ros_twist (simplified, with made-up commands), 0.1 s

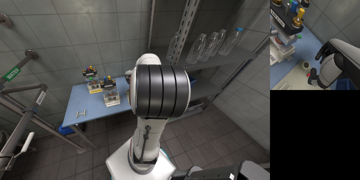R 492 -261 918, 0 0 -100, 99 -12 0, 20, tips 24 38 155, 24 96 157, 9 62 105, -14 57 94, -30 56 85. Base. Camera 3 103 1461, 54 -46 -70, -65 -76 0

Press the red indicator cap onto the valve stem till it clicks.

twist: {linear: {x: -0.019, y: -0.053, z: -0.082}, angular: {x: 0.00, y: 0.00, z: 0.32}}
gripper: {position: 0.020}
thumb: {thumb_x: 0.000, thumb_y: 0.000, thumb_z: 0.000}
index: {index_x: 0.000, index_y: 0.000, index_z: 0.000}
middle: {middle_x: 0.000, middle_y: 0.000, middle_z: 0.000}
ring: {ring_x: 0.000, ring_y: 0.000, ring_z: 0.000}
little: {little_x: 0.000, little_y: 0.000, little_z: 0.000}
cmd_vel: {linear: {x: 0.000, y: 0.000}, angular: {z: 0.00}}
